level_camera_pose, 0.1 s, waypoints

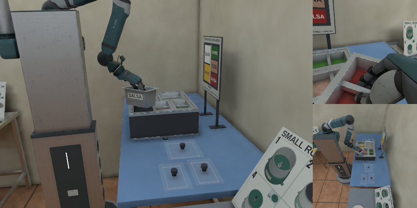R -95 300 1179, 28 86 43, 78 6 -62, 6, tips 14 36 124, 23 57 126, 6 56 125. Base. Camera 1326, -1 30 95, 100 4 0
R476575545528586543578506438006t500500500i500500500m500500500 B500500500

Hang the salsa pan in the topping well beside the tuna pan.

R476574544528586543578506438000t504524490i498487495m500489494 B500500572
